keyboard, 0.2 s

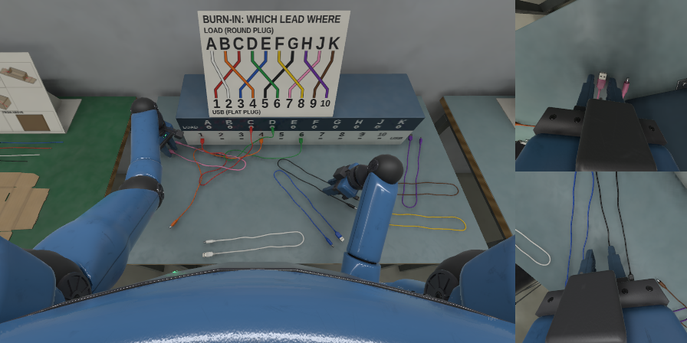R 236 711 321, -31 93 21, 57 0 82, 26. L -342 790 515, 4 100 -2, 48 0 88, 26. Base. Head 0 62. Camera 803, 0 88 47, 100 0 0

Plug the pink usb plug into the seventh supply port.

L> x23
